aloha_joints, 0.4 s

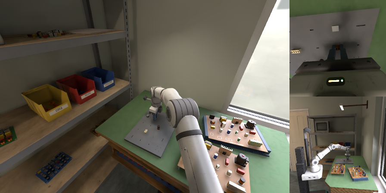R joints -26 55 59 0 66 128, 692 308 29, 0 0 -100, 98 -21 0, 14. Torso joints 407. Base. Camera 9 177 659, 81 25 -54, 30 -96 0
[-0.454, 0.968, 1.032, 0.000, 1.144, 2.234, 0.13, 0.407, 0.000, 0.000, 0.000]

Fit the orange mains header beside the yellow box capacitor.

[-0.454, 0.957, 1.026, 0.000, 1.160, 2.234, 0.00, 0.407, 0.000, 0.000, 0.000]
